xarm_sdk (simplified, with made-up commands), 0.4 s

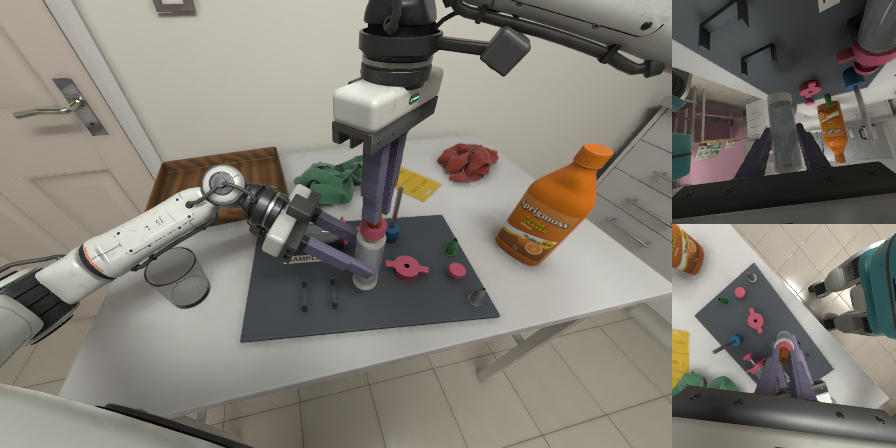R 419 28 1125, -1 -1 -100, -89 45 0, 17. L 419 30 1011, 0 -91 -42, 100 0 0, 45. Base. Head 14 45. Camera 149 19 1361, 68 17 -71, 24 -97 0
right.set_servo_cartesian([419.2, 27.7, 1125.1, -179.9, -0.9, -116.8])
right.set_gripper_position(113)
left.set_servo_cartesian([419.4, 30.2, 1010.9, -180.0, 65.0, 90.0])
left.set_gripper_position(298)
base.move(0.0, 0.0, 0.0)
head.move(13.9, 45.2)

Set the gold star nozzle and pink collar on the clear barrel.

right.set_servo_cartesian([419.2, 27.9, 1116.1, -179.9, -1.0, -116.7])
right.set_gripper_position(325)
left.set_servo_cartesian([419.4, 30.4, 1011.0, -180.0, 65.1, 89.9])
left.set_gripper_position(231)
base.move(-0.2, 0.0, 0.0)
